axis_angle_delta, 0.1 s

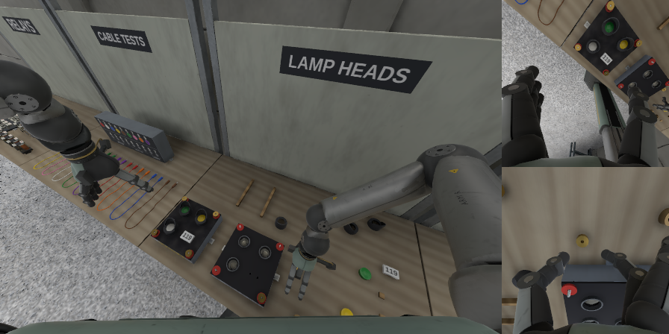R 308 -186 73, -1 0 -100, -93 37 1, 47, tips 0 -33 145, 23 103 129, 0 32 147, -23 102 129. L 425 380 391, -1 0 -100, 17 -98 0, 126, tips 0 76 145, 23 -74 147, 0 -74 147, -23 -74 147. Base. Camera 135 -1 801, 69 -1 -73, -1 -100 0

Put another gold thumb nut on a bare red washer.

right position: 0.1 -0.2 -1.7; rotation: -0.01 0.03 1.00 2.0; gripper: 4.7; thumb: 0.0 0.0 0.0; middle: 0.0 0.1 0.0; ring: 0.0 0.0 0.0
left position: 0.0 0.0 0.0
base: 0.0 0.0 0.0
